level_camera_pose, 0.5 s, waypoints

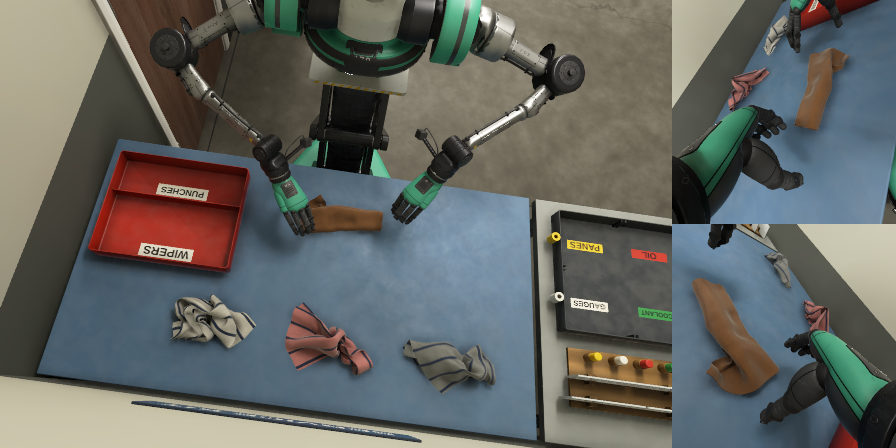R -21 1193 488, 8 99 -12, 53 -14 -83, 96, tips 15 -12 123, 21 105 124, 4 106 125, -13 106 122, -28 104 102. L 282 1165 513, 0 100 -2, 75 1 66, 73, tips 15 -3 125, 21 -91 126, 4 -91 126, -13 -92 122, -27 -92 108. Base. Camera 2083, 6 93 36, 100 -7 0
R495798372508599488553486417096t500500500i500500500m500500500r500500500l500500500 L571791378500600498575501566073t500500500i500500500m500500500r500500500l500500500 B500500500

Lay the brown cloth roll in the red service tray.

R500800372502600494527493404096r500499500 L556798375500600497546503589084t500506500i500495500m500495500r500496500l500494498
